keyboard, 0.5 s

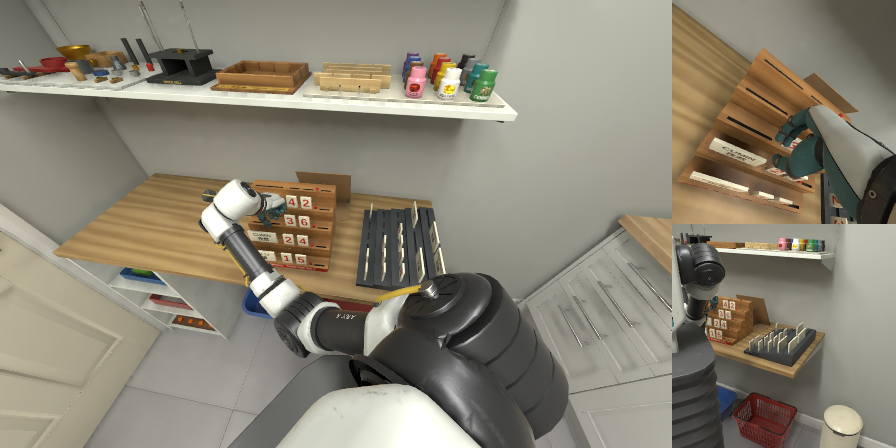R -207 511 513, 3 100 8, 23 -8 97, 18, tips 15 30 125, 24 63 125, 6 64 126, -10 40 66, -21 39 60. Base. Head -45 46. Camera 686, 0 72 70, 100 0 0

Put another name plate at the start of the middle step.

> d117 r28 w19 i4 e15
